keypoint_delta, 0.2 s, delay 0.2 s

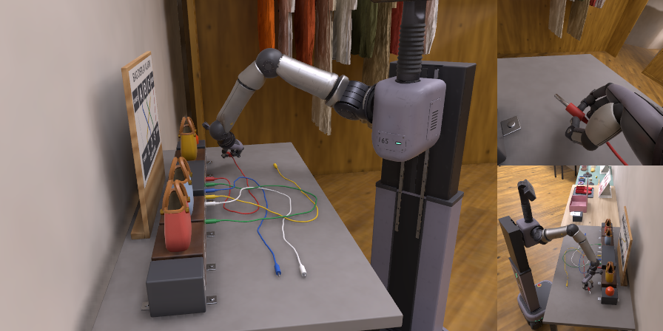R -93 526 1521, -29 86 42, 82 0 57, 5, tips 14 26 90, 15 50 91, 5 37 57, -8 35 51. Base. Camera 562, -1 35 94, 100 4 0

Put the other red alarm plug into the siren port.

R497497512501501501493501496t501505498i501495498m500500499r500501499 B500500500
